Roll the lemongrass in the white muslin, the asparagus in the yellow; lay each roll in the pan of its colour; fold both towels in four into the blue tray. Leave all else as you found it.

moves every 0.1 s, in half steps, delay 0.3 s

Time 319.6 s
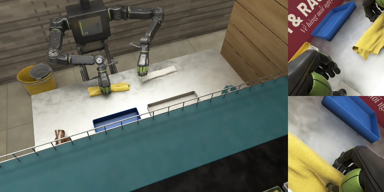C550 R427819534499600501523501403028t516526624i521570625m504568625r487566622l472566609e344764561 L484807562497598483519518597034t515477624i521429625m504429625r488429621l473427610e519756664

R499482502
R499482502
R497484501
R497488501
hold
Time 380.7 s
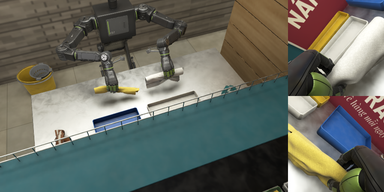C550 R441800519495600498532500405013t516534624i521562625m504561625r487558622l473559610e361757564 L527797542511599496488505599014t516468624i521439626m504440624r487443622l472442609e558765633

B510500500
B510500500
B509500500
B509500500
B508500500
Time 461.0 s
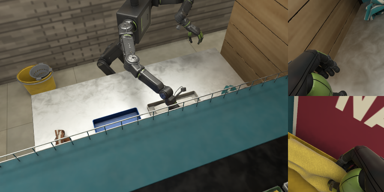C550 R548813460527596500538489408011t515534623i521559625m504560625r487557621l473557610e471758536 L586789621516598493411518542041t515481624i521425625m504425625r488425621l473423610e580750710

R497510510t500504499i500497499
Rm500498500
hold
hold
hold
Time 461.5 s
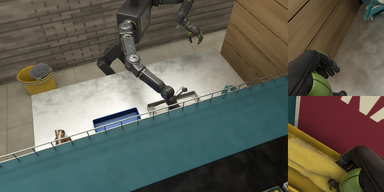C550 R547815462522598502538494408010t516535623i521559625m504561625r487558621l473557610e473758536 L586789621516598493411518542041t515481624i521425625m504425625r488425621l473423610e580750710

hold
hold
hold
hold
hold
hold
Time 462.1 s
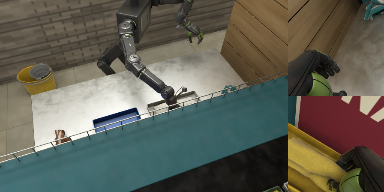C550 R547815462522598503538494408010t517535623i521558625m504561626r487558621l473557610e473758536 L586789621516598493411518542041t515481624i521425625m504425625r488425621l473423610e580750709

hold
R499498502500500500500
hold
R499498502
Rl500499500
hold
R498496504t499505499
Rt500506498i499496499
Rt500508498m501496499
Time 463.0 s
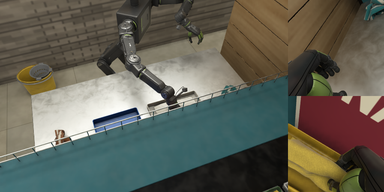C550 R548815462522598503538495408010t516535623i521558625m504561626r487557621l473557610e473758536 L586789621516598493411518542041t515481624i521425625m504425625r488425621l473423610e580750709

Ri500495499
R498496504t500505499i500497500m500497499
Rt499504499l500499500
Rt499506499i500496499m500496499
Rt500507498
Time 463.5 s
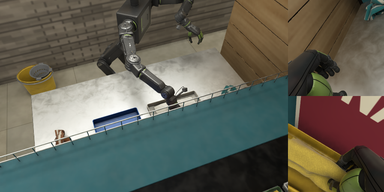C550 R548815462522598503538494408009t516535623i521558625m504561626r487557621l472557610e473758536 L586789621516598493411518542041t515481624i521425625m504425625r488425621l473423610e580750710

Rt500508497i500495498m500496498l500499500
R498502504501500503500t500507498i500497499l500500499
R498510504502500505500t499502499i500500499m500499499r500502500l500504500
R499512502500500509500t499494501i500507500m500505500r500508500l500509500
R500512500499500511500t499496501i500505500m500502500r500505500l500507500
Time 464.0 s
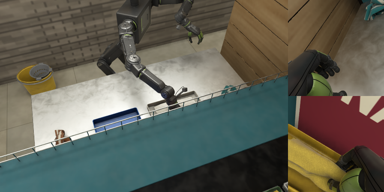C550 R547815462522598503538494408008t516535624i521557625m504560626r487557621l472556610e473757536 L586789621516598493411518542041t515481624i521425625m504425625r488425621l473423610e580750710

R499510497502500510500t498488501i500511501m500509500r500509500l499511500
R499508497502500510500t498493501i500503500m500503500r500503500l500505500
Rt497485500i500508500m500508500r500509500l500510500
R500504500497500505500t498492500i500502500m500501500r500502500l501503500
Rt500492500i500509500m500508500r500508500l500509500
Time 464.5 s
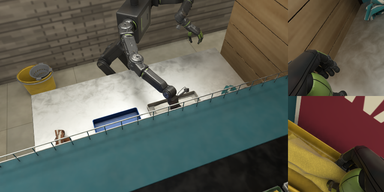C550 R547816461515599505538499408023t516528624i521567625m504567625r487566621l472568609e480758537 L586789621516598493411518542041t515481624i521425625m504425625r488425621l473423610e580750709

R500492504496500503500t501501500i500503500m500503500r500503500l500503500
R500492504t501496500i500508500m500508500r500508500l500508500
R500490504
R500480504495500502500
R497468505490500502500
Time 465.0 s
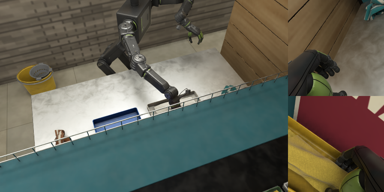C550 R547817461511599503538499408042t515517624i521574625m504574625r487574621l472577610e481758538 L586789621516598493411518542041t515481624i521425625m504425625r488425621l473423610e580750710

R497458510488500498500
R496454512488500498500
R496450521488500498500
R494448533487498500500
R492450550487494500500
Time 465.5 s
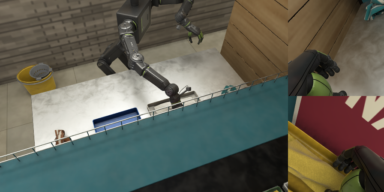C550 R548810461510599496538492408050t515514624i521579625m504579625r487579621l472582610e475754536 L586789621516598493411518542041t515481624i521425625m504425625r488425621l473423610e580750710

R490454562488494501500
R489454569491494500500
R489454569493492501500
R491458565493492501500
R492464559493494501500
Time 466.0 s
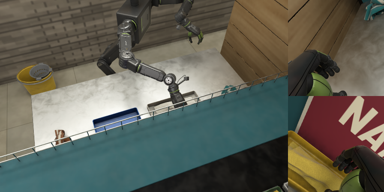C550 R546798472511598484541481411050t515514624i521579625m504579625r487579621l472582610e459749535 L586789621516598493411518542041t515481624i521425625m504425625r488425621l473423610e580750710

R493470548495494502500
R494474537495496502500
R496484525497498501500
hold
hold
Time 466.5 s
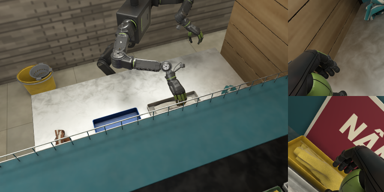C550 R544789485512597479546476414050t515514624i521579625m504579625r487579621l472582610e452749535 L586789621516598493411518542041t515481624i521425625m504425625r488425621l473423610e580750710

R499496502
hold
hold
R498496504
hold
